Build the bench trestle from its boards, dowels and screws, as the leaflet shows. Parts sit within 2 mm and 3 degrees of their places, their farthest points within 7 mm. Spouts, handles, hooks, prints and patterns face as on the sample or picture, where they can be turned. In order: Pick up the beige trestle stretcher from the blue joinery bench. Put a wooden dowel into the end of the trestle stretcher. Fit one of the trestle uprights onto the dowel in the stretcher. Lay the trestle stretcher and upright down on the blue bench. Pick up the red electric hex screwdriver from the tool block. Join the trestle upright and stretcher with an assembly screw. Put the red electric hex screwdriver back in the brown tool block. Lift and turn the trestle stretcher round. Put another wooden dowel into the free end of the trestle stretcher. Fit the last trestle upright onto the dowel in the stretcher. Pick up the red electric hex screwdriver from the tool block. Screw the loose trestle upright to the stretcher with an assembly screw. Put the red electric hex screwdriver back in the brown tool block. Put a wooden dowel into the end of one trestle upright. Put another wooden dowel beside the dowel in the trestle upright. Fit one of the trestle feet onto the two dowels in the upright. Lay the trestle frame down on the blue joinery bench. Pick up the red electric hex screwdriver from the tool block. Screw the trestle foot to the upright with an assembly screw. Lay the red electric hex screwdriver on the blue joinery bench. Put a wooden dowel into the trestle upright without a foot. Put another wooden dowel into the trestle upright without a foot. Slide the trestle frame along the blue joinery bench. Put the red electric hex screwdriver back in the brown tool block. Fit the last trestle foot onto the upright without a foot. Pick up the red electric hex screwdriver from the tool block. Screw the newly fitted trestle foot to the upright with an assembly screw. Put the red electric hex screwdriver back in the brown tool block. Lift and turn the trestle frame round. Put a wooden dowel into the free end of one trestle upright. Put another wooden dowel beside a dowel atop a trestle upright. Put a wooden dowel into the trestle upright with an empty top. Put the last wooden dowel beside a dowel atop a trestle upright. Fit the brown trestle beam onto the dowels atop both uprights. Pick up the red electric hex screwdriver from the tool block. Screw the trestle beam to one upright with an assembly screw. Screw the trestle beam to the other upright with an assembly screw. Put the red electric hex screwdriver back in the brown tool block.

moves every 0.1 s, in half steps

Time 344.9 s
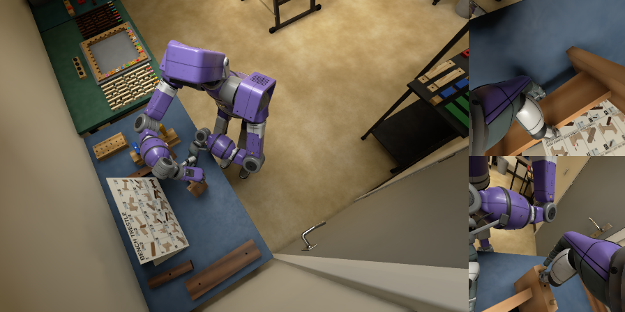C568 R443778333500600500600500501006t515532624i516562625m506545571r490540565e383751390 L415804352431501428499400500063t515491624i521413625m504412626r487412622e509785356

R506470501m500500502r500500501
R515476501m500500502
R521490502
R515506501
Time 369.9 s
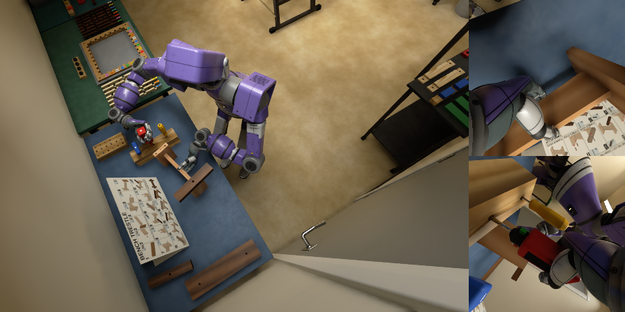C568 R373774383537501407593500537007t516531623i521558624m504550623r488553621e365755480 L415804351430501428499400501063t515491624i521413625m504412625r487412622e509785356

R500416500
R493410501500502500500
R485410503500506500500
R464410504500514500500i499490496
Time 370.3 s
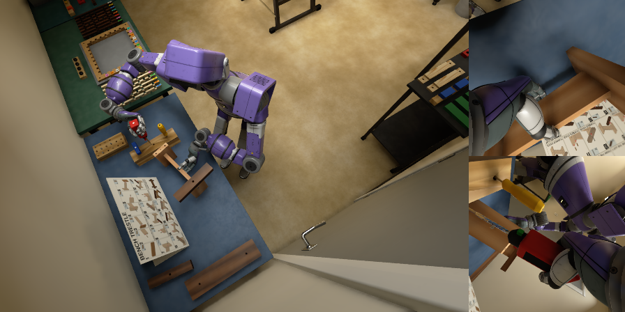C568 R371755383534501406594500534007t516532623i521558625m504550623r488552621e362745484 L415804351430501428499400501063t515491624i521413625m504412625r487412622e509785356

R443412506500522500500
R422428506500528500500
R409444509498532499500
R400472508498536499500
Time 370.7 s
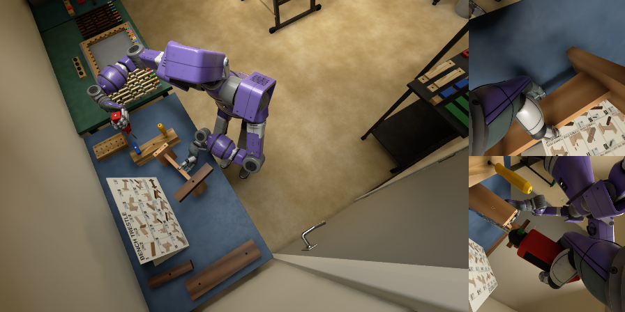C568 R353741384513500401599499513006t516532623i521557624m504550623r488552621e363741487 L415804351430501428499400501063t515491624i521413625m504412625r487412622e509785356

R398498509500538500500
R398520509500538500500
R400532508500538500500
R403542507500536500500
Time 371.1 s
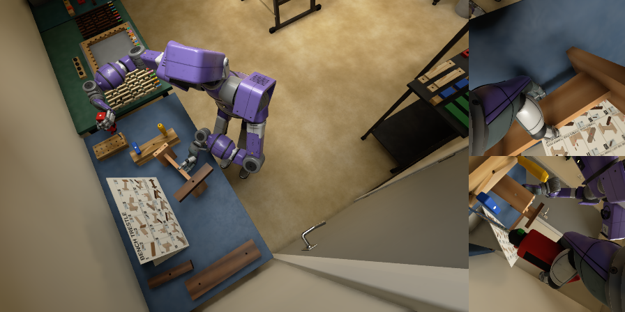C568 R330746386486500401599499486006t516532623i521557624m504550623r488552621e364744487 L415804351430501428499400501063t515491624i521413625m504412625r487412622e509785356

R401546507500536500500
R404546506502536501500t500513497i500492498
R406544507502536501500
R413542506502534501500
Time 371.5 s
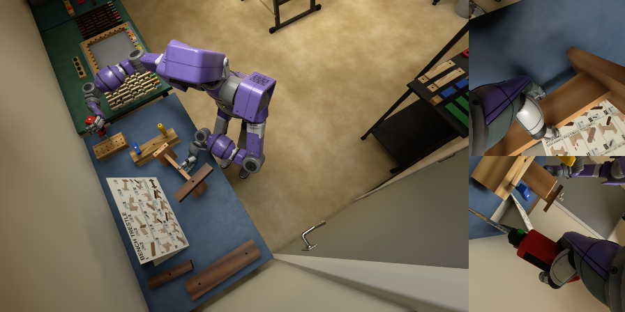C568 R308756388461500408592499461007t515532623i521558624m504550623r488552621e363746484 L415804351430501428499400501063t515491624i521413625m504412625r487412622e509785356

R423542504500530500500
R449544502500520500500
R479542500
R498524499
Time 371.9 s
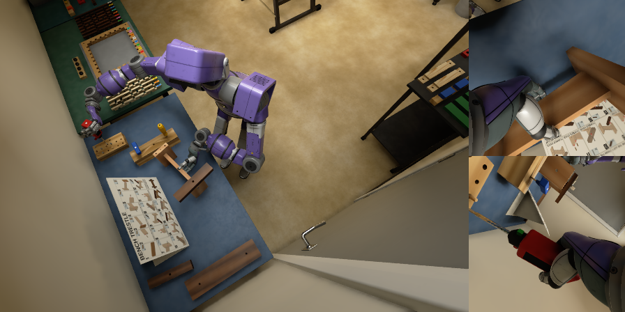C568 R299765389451500413587499451007t515532623i521558624m504550623r488552621e363751479 L415804351430501428499400501063t515491624i521413625m504412625r487412622e509785356

R503508499
R502500501503502499500
hold
hold
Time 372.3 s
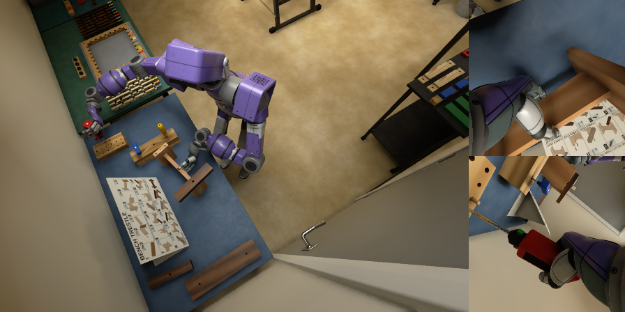C568 R299766389450500413587499450007t515532623i521558624m504550623r488552621e363751479 L415804351430501428499400501063t515491624i521413625m504412625r487412622e509785356

R500496500
hold
hold
R500496500
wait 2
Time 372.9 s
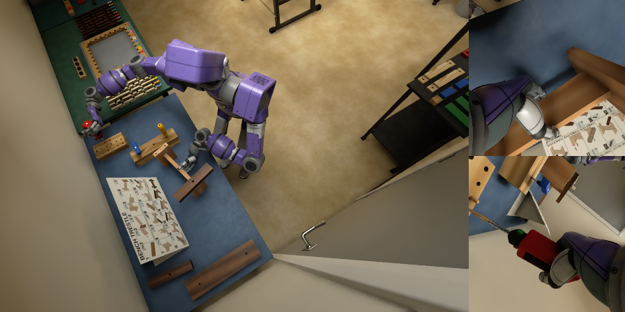C568 R299765389450500413587499450007t515532623i521558624m504550623r488552621e363751479 L415804351430501428499400501063t515491624i521413625m504412625r487412622e509785356

hold
R503500506
R507500513
R510502515
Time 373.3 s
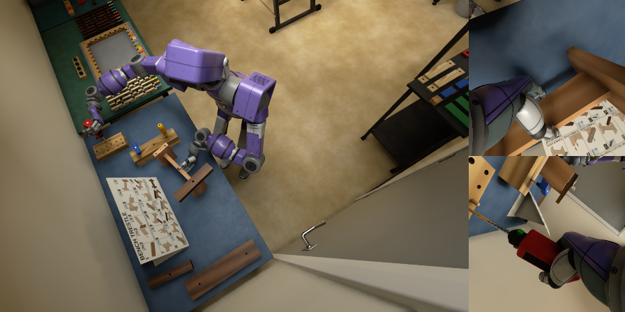C568 R300765390450500413587499450007t515532623i521558624m504550623r488552621e363751481 L415804351430501428499400501063t515491624i521413625m504412625r487412622e509785356

R510500512
R507500508
hold
R500502500
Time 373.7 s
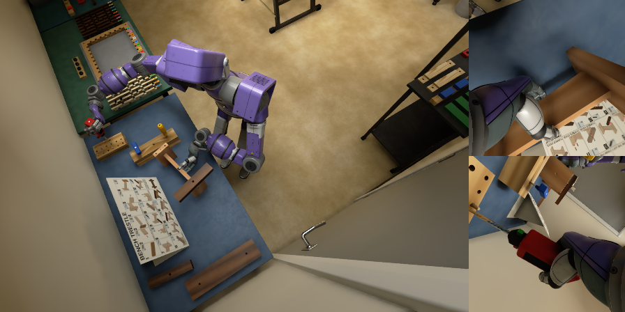C568 R301766392450500413587499450007t515532623i521558624m504550623r488552621e365751483 L415804351430501428499400501063t515491624i521413625m504412625r487412622e509785356

R500506500
R500508500
R502508501
R500506500
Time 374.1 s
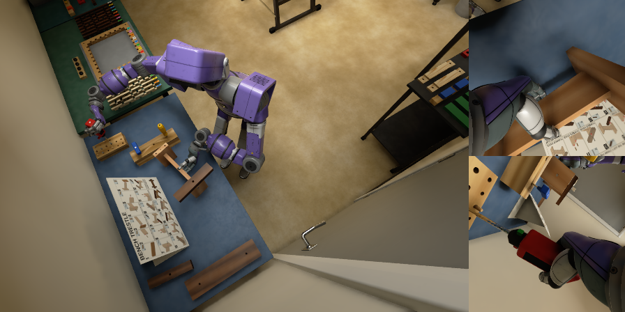C568 R301767391450500413587499450007t515532623i521558624m504550623r488552621e365752482 L415804351430501428499400501063t515491624i521413625m504412625r487412622e509785356

R500506500
hold
hold
R502502501
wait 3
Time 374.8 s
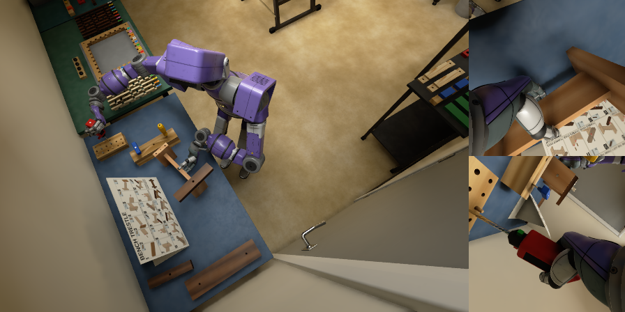C568 R301768391450501413587499450007t514532623i521558624m504550623r488552621e365752482 L415804351430501428499400501063t514491624i521413625m504412625r487412622e509785356

R499490502
R500478500
R500464500
R500458500 Lt502452486r501508499
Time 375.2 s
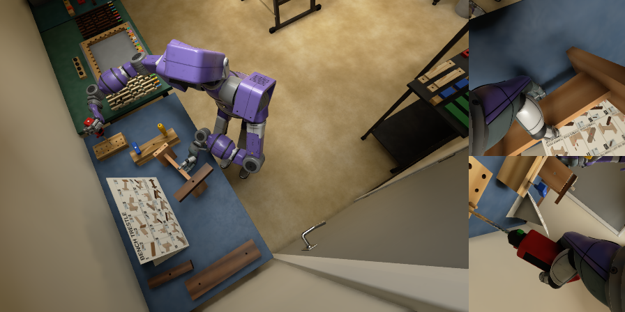C568 R301763392450501413587499450007t515532623i521558624m504550623r488552621e364750483 L415804351430501428499400501063t515491624i521413625m504412625r487412622e509785356

R500448500500498500500
R503440499
R517432493499496497500
R533428486497492494500
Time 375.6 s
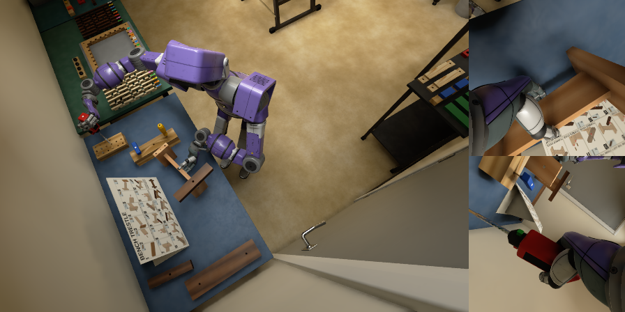C568 R303751390452501412588498452007t515532623i521558624m504550623r488552621e364745486 L415804351430500428499400501063t515491624i521413625m504412625r487412621e509785356

R557432474493486487500
R576438463491482482500
R587446460492480480500
R589450461492478480500
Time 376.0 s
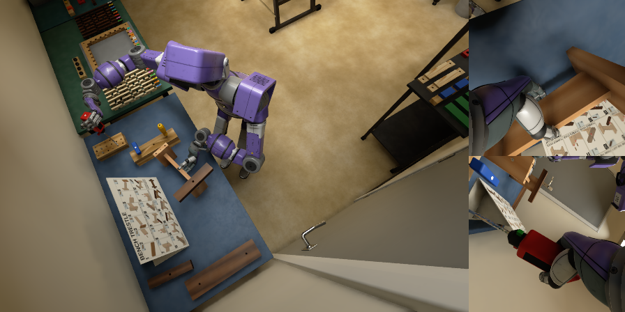C568 R319738383464501407592484464007t515532623i521558624m504550623r488552621e364743488 L415804351431500428499400501063t515491624i521413625m504412625r487412621e509785356

R590452459491474482500
R591456457492472485500
R591458456492472489500e483480484
R591462457493470492500
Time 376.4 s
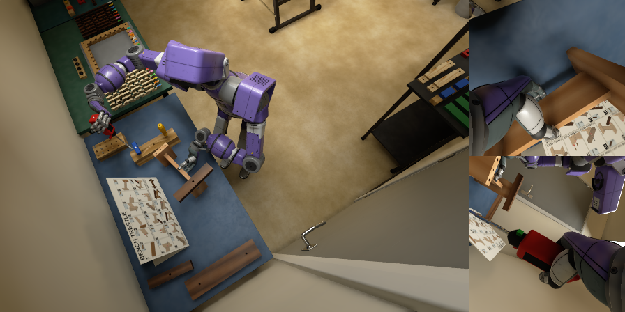C568 R339729373483498402595473484007t515532623i521558624m504550623r488552621e362741486 L415804351431500428499400501063t515491624i521413625m504412625r487412621e509785356

R591464456493468492500
R591466456493468492500
R585472459496472495500
R578476464498474499500e482506457
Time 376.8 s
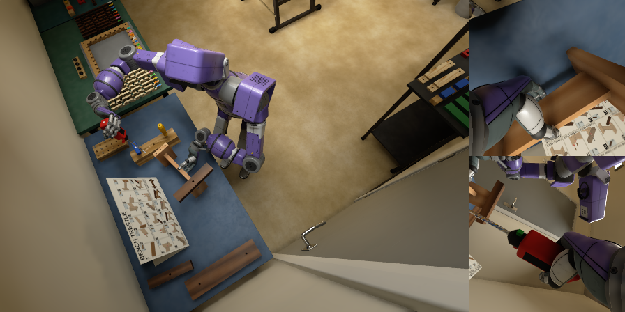C568 R359722364504494400595469506007t515532623i521558624m504550623r488552621e357735479 L415804351431500428499400501063t515491624i521413625m504412625r487412621e509785356

R576478463497472501500e487540443
R587474456497468505500e486546424
R593472452498468508500
R593474452498468508500
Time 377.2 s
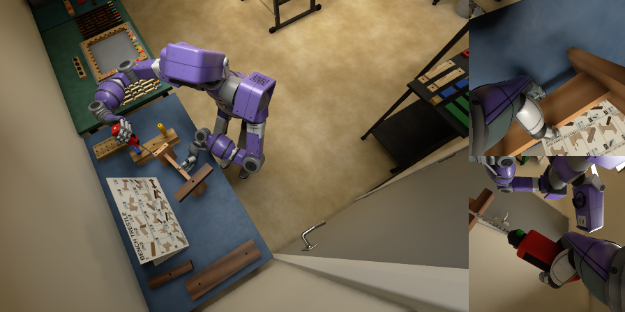C568 R376718355524493403593472525007t515532623i521558624m504550623r488552621e354743465 L415804351431501428499400501063t515491624i521413625m504412625r487412621e509785356

R595478453498468508500
R595478453497468510500
R593480452498470512500
R596484451500472518500
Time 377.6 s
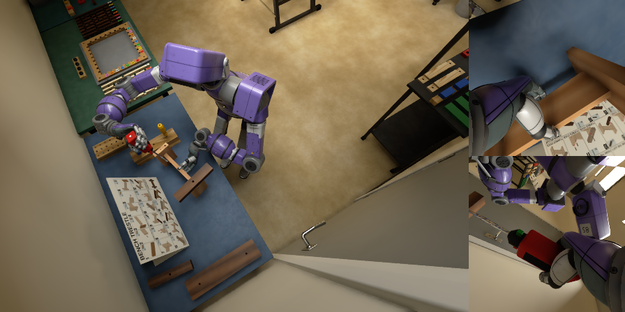C568 R400714344549494413585480549007t515532623i521558624m504550623r488552621e354747442 L415804351431500428499400501063t515491624i521413625m504412625r487412621e509785356

R598488452500474521500
R597490450499474522500
R593496452500476521500
R587500456501478519500
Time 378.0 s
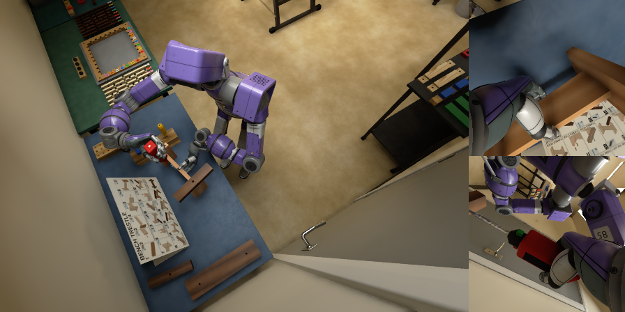C568 R421713334565503424576493565007t515532623i521558624m504550623r488552621e358743419 L415804351431500428499400501063t515491624i521413625m504412625r487412621e509785356

R573504464500480516500
R554504474500486513500
R534502484500492509500
R513500493
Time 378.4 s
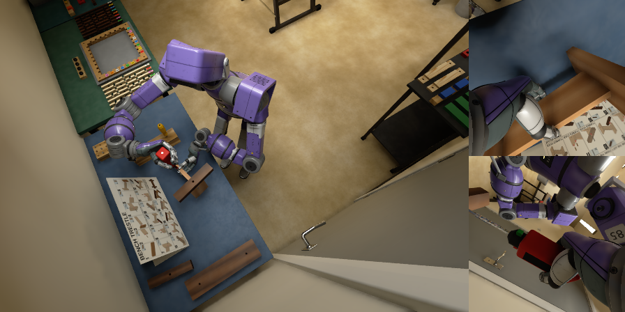C568 R432714329571508431570499572007t515532623i521558624m504550623r488552621e363740406 L415804351431500428499400501063t515491624i521413625m504412625r487412621e509785356

hold
hold
R501498503
hold
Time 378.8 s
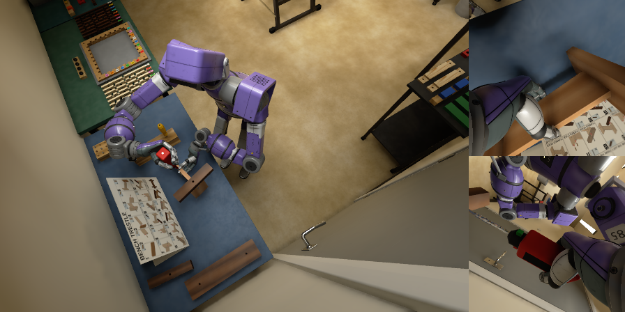C568 R432714329571508430570499572007t515532623i521558624m504550623r488552621e363740406 L415804351431500428499400501063t515491624i521413625m504412625r487412621e509785356

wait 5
R500500500
hold
hold
hold
R517502493
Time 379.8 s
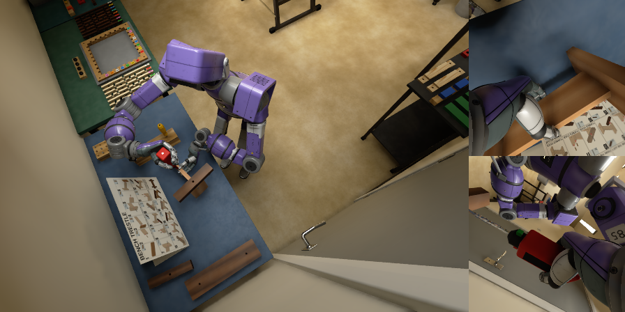C568 R432715328571508430570499571007t515532623i521558624m504550623r488552621e363740406 L415804351431500428499400501063t515491624i521413625m504412625r487412621e509785356

R534506482
R549510472502500501500
R552510471
R541514479
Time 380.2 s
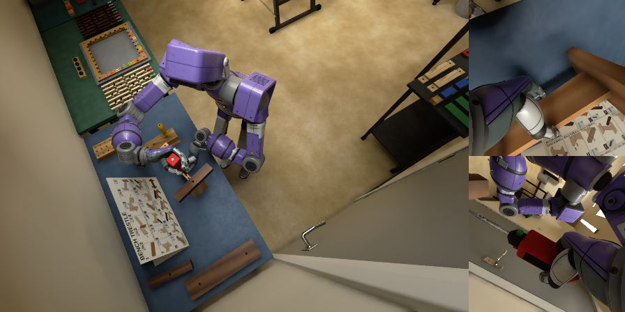C568 R442717323571509431570499572007t515532623i521558624m504550623r488552621e368740400 L415804351430500428499400501063t515491624i521413625m504412625r487412621e509785356

R522520489
R509522496
R503518499t502514496
R502510501
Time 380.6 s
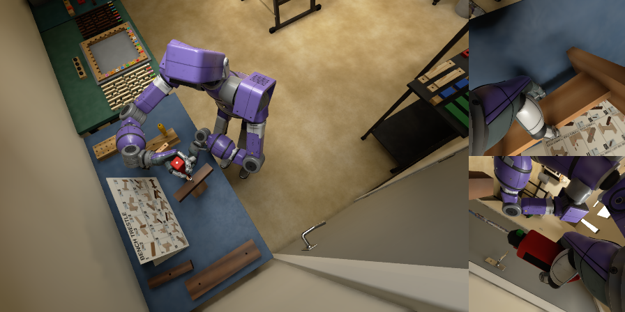C568 R444721322571509430570499572007t515532623i521558624m504550623r488552621e369742399 L415804351431501428499400501063t515491624i521413625m504412625r487412621e509785356

hold
R499498502
hold
R499500502t501518494i499488496m501499500r501497499 Lt504449484i500533495m500519496r501509500
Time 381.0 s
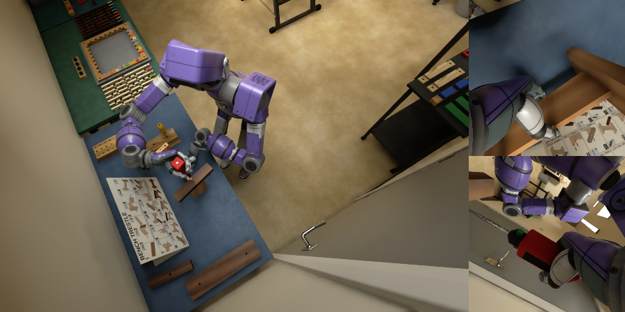C568 R444722322571509430570499571007t516532623i521558624m504550623r488552621e369743399 L415804351430500428499400501063t515491624i521413625m504412625r487412621e509785356

R500514500t504533485i498479491m501494497r501495498 L502502501t504448483m500520496
R500526500t506543475i498473486m501491494r501493497 L502508501t504447482i500534494
R500532500i496473486m500492495 L500512500r500509500
R498530499t504539478i494476488m500496498 L502514501
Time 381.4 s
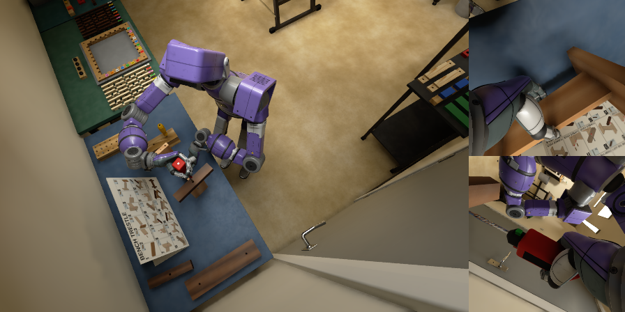C568 R444726322571509430570499571000t517537620i522554622m505543618r488549619e369745400 L415804351430500428499400501063t515492624i521414626m504414625r487414622e509785356

R498522499m500499500r501495498 L502512501i500531494m500517496
R499518497 Li500529495m500516497r500507499
R499518497
R499518497i499477490m500497498
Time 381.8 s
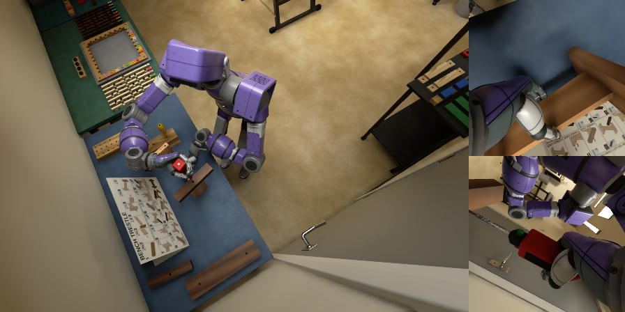C568 R444729322571509430570499572000t514537621i520554622m505543619r489549619e370746401 L415805351430500428499400501063t515494624i522416625m504416625r487415621e509785356

R499520497
Rt508538477m501498499r500498499
R499520497501500498500
hold
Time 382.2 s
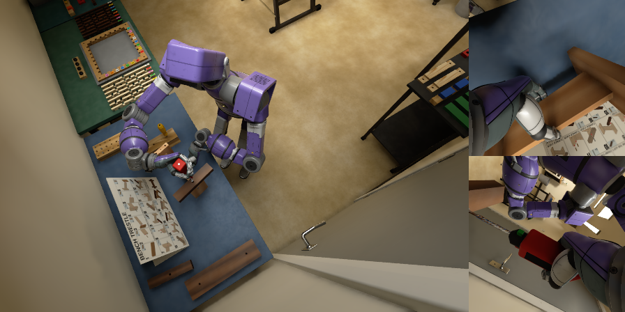C568 R444729322572509431569499572000t514538620i520555622m506544620r488549619e370746400 L415805351430500428499400501063t515494624i522416626m504416625r487416621e509785356

R497520496
hold
R498520499
R498520499
